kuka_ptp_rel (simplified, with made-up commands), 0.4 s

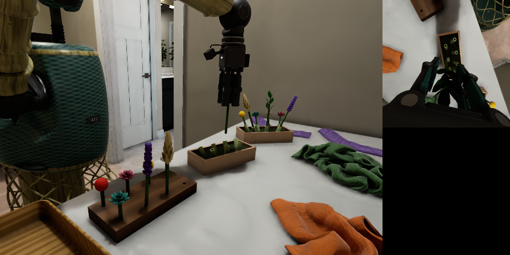R joints 139 10 48 90 -38 -71 16, 734 51 221, 0 -2 -100, -57 82 -1, 38. Torso joints 476. Camera 946 -607 334, -43 85 -29, 89 46 2

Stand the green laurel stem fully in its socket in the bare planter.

PTP_REL {A1 -0.57, A2 -1.95, A3 -0.88, A4 -0.40, A5 0.59, A6 1.71, A7 3.30}
GRIP(32.1)
